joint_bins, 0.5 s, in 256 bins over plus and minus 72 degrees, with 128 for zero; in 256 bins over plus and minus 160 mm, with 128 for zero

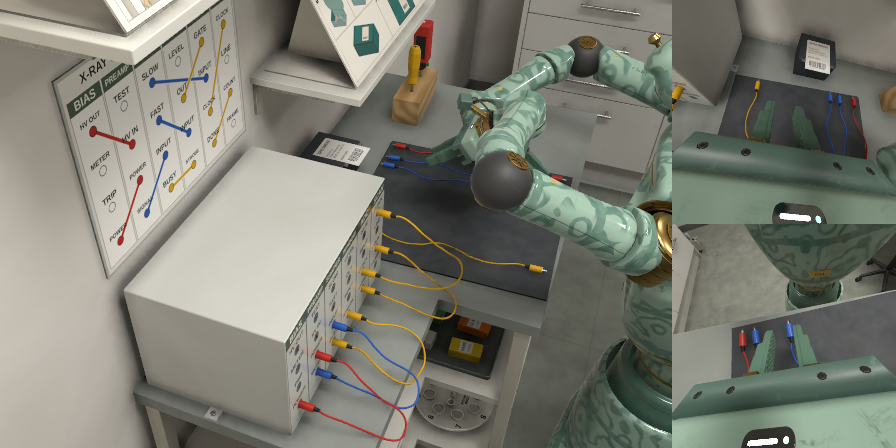R joints 115 13 -108 82 -88 134 5, 407 -69 907, -75 -16 -64, -21 98 1, 26. L joints 139 34 -107 123 -147 102 -111, 572 147 1028, 75 14 -64, 18 -98 -1, 26. Torso joints 189. Base. Camera 65 1293 1891, 42 -64 -65, -84 -55 0

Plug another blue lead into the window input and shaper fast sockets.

122 131 131 136 129 120 139 60 128 128 128 128 128 128 128 61 128 128 128 128
